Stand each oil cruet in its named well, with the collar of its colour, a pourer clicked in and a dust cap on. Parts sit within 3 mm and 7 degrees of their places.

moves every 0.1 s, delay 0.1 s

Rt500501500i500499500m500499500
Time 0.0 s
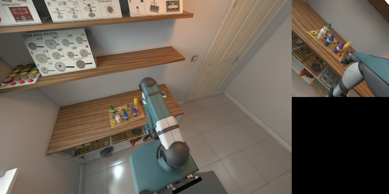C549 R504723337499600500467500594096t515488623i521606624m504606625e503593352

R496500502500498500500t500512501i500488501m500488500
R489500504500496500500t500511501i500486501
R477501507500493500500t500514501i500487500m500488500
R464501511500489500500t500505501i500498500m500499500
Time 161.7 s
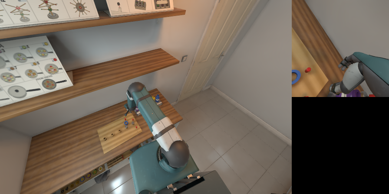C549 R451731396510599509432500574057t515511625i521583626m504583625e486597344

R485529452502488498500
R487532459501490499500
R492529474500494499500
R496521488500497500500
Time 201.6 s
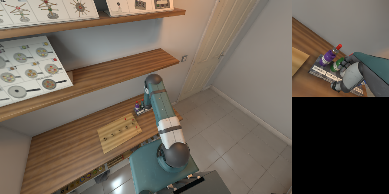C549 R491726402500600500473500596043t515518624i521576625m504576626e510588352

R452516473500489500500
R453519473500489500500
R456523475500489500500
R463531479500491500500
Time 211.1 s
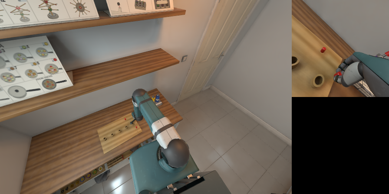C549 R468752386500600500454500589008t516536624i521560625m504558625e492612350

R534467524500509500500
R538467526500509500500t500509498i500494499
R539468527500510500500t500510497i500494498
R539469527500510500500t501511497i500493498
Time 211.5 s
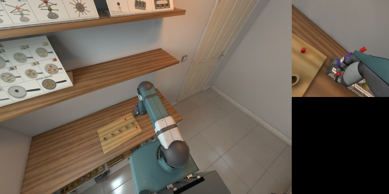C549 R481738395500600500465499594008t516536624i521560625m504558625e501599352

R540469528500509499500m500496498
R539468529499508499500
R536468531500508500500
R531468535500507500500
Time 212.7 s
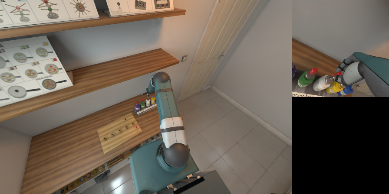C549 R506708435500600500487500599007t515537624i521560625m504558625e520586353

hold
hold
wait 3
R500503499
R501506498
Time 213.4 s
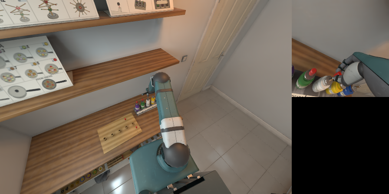C549 R506708435500600500487500599007t515537624i521560625m504558625e520586354

R501508499
R501510499
R500511500
R500511500
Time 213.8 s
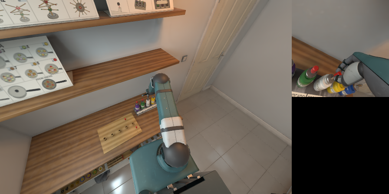C549 R506712435500600500487500599007t515537624i521560625m504558625e520588354

R500510500
R500508500
R500505500
hold
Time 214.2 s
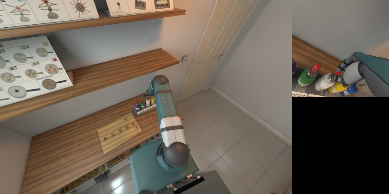C549 R506716435500600500487500599007t515537624i521560625m504558625e520592355

hold
R500500500t501508497i499495498m500497499
Rt500503499i500498499m500499499
Rt500499500i500501500m500501500
Rt500497500i500503500m500503500
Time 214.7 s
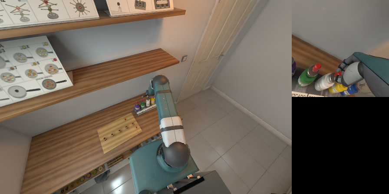C549 R506716435500600500487500599008t515536624i521560625m504558625e520592355

Rt500495500i500505500m500505500
Rt500491500i500508500m500508500
R500499500t500493500i500504500m500505500
Rt500496500i500501500
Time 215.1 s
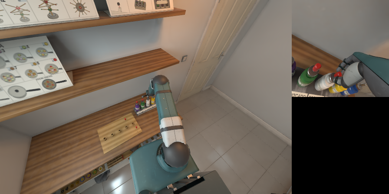C549 R506716435500600500487500599019t515531624i521566625m504564625e520592355

R500498500t500498500i500500501m500502500
R500492500
R500485498i500501500
R498481490500499500500t500499500
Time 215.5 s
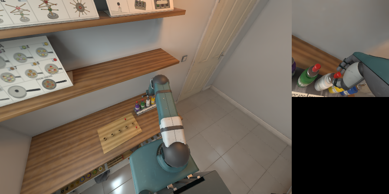C549 R506715435500600500487500599026t515527624i521568626m504568625e520591355

R496483479
R493494465500498500500
R490506455500497500500
R486516451499495500500
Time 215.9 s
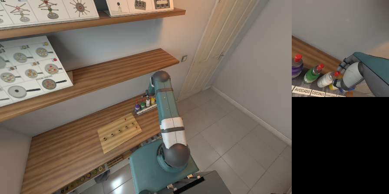C549 R504709426500600501485499599027t515526624i521568625m504568625e519582352

R482520453499494500500
R474522458499493500500
R466523464500492500500
R459524472500490500500
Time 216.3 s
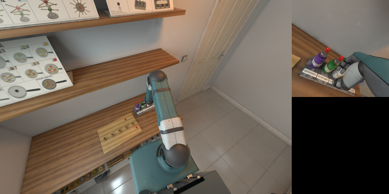C549 R496717406500600500477500597027t515526624i521568625m504568625e513581350

R455524478499490500500
R452523483499490500500
R450523485500489500500
R449523486500489500500
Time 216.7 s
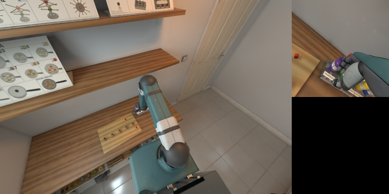C549 R479727396500600500463501593027t515526624i521568625m504568625e501589350

R449523486500490501500
R450522487500490501500
R451522487501490501500
R453524487500491501500
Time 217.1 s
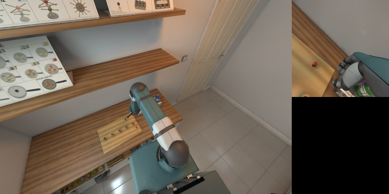C549 R458737391501600500449501586027t515526624i521568625m504568625e488599346

R457524487500492500500
R470521491500494500500
R484517495
R494509498
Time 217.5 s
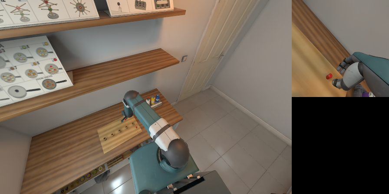C549 R441747387501600500439501579027t515526624i521568625m504568625e480611342

R498503499501500501500
hold
hold
R500499500500500500500
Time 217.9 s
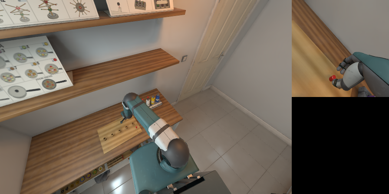C549 R439749386500600500439500579027t515526624i521568625m504568625e478614342

hold
hold
hold
R501504500i500499500m500499500
R501509500
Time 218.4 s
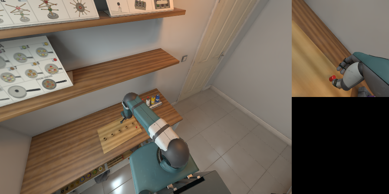C549 R439749386500600500439500579027t515526624i521568625m504568625e478614342

R500514500
R500516501
R500513500
R500508500
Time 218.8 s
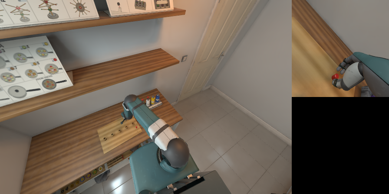C549 R439754386500600500439500579026t515526624i521567625m504567625e478619342

R500503500
hold
hold
Rt500505500i500495500m500496500
hold
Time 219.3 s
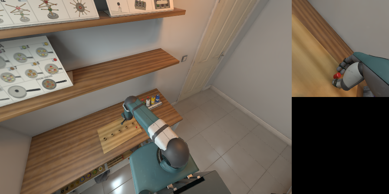C549 R439756386500600500439500579026t515526624i521567625m504567625e478621341

Ri500495500m500496500
Rt500504500i500495500m500496500
Rt500504500i500495500m500496500
Rt500504500i500495500m500496500
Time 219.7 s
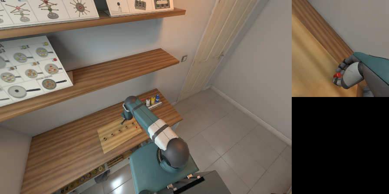C549 R439756386500600500439500579016t515531624i521561625m504562625e478621341

Rt500504500i500495500m500496500
Rt500499500i499500500m500496500
Rm500495500
Rt500502499i500497499m501500500
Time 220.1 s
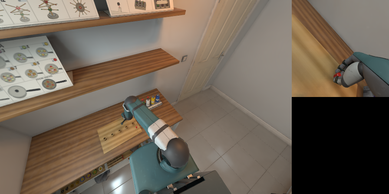C549 R439756386500600500439500579010t515533625i521558626m504558625e478621342

Rt501509498i500494498m500500499
Rt501512497i500492498m500500499
Rm500498499
Rt501509498
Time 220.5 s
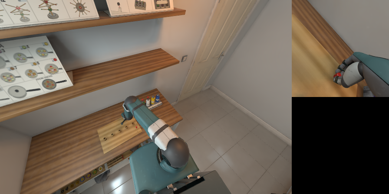C549 R439756386500600500439500579008t515534624i521557626m504557625e478621341

hold
hold
hold
R500492500
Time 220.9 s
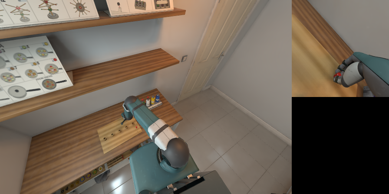C549 R439756386500600500439500579008t515534625i521557626m504557625e478621341

R502483501
R512472504500502500500t502510497i499492497m500497499
R524466508499505500500
R536467513499508500500t502511497
